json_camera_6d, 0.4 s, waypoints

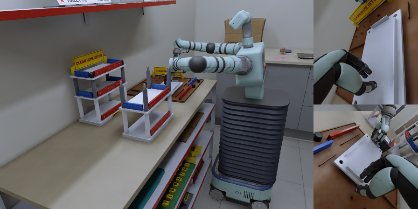R 155 -283 1876, 5 91 41, -41 39 -83, 16, tips 12 25 104, 18 54 106, 3 54 105. L 77 -138 1657, -8 91 40, 35 41 -85, 16, tips 13 -25 104, 17 -53 105, 4 -54 105. Base. Camera 1507, -5 -91 -40
{"right": {"position": [0.155, -0.283, 1.876], "rotation": [0.911, 0.125, -0.392, -0.408, 0.390, -0.825], "gripper": 0.016, "thumb": [0.012, 0.025, 0.104], "index": [0.018, 0.054, 0.106], "middle": [0.003, 0.054, 0.105]}, "left": {"position": [0.077, -0.138, 1.657], "rotation": [0.934, -0.070, 0.351, 0.348, 0.406, -0.845], "gripper": 0.016, "thumb": [0.013, -0.025, 0.104], "index": [0.017, -0.053, 0.105], "middle": [0.004, -0.054, 0.105]}, "base": [0.000, 0.000, 0.000]}

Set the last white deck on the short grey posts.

{"right": {"position": [0.134, -0.244, 1.846], "rotation": [0.918, 0.116, -0.379, -0.393, 0.387, -0.834], "gripper": 0.016, "thumb": [0.012, 0.025, 0.104], "index": [0.018, 0.054, 0.105], "middle": [0.003, 0.053, 0.105]}, "left": {"position": [0.043, -0.130, 1.627], "rotation": [0.984, 0.177, -0.028, -0.103, 0.429, -0.897], "gripper": 0.016, "thumb": [0.013, -0.024, 0.104], "index": [0.017, -0.053, 0.105], "middle": [0.004, -0.054, 0.105]}, "base": [0.000, 0.000, 0.000]}
